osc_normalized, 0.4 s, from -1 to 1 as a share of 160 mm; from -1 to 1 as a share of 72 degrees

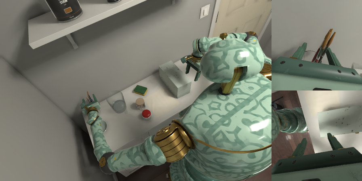R 372 -173 209, 1 17 -99, 100 -7 -1, 70. L 692 451 167, 99 -13 -11, -13 -99 1, 65. Base. Camera -72 360 936, 61 -20 -77, -52 -84 -19

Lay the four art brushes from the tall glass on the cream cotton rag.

[0.000, 0.000, 0.000, 0.000, 0.000, 0.000, -0.27, 0.010, -0.003, 0.003, 0.000, 0.000, 0.000, -0.19, 0.000, 0.000, 0.000]
